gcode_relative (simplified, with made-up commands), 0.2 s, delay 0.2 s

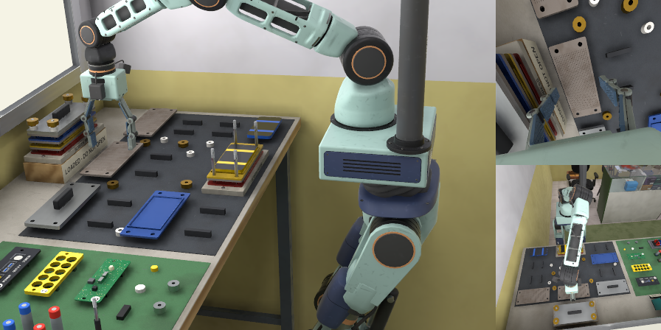R 659 -1 61, 0 0 -100, -100 -2 0, 95. Base. Camera -194 1584 776, 27 -87 -41, -96 -28 -5

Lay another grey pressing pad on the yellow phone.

G91 G1 X0.1 Y0.0 Z-15.1
